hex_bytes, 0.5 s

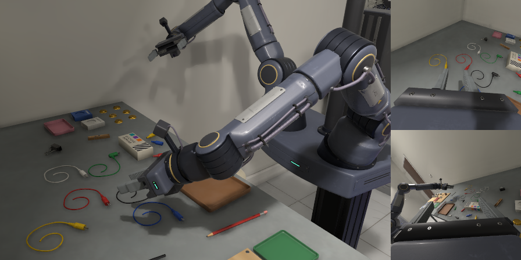R -105 294 1284, -19 7 -98, -89 41 20, 110. L -133 425 639, -81 49 33, 37 0 93, 36. Camera 553, 1 42 91, 100 -2 0

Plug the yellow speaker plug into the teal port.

8008008008008008000006D267EBF88A76F979BB2E
